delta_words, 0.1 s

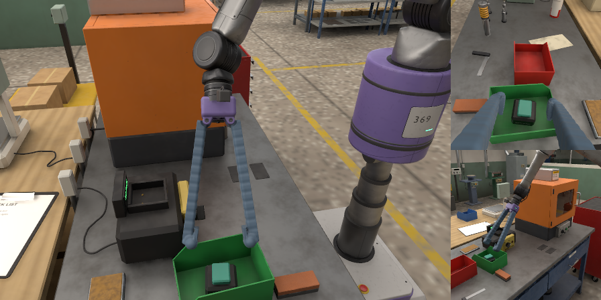R -9 557 505, 2 79 -61, -100 -1 -5, 100. Camera 700, 0 55 84, 100 0 0

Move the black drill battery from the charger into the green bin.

R left 1 up 35 away 24 tipright 1 open 5
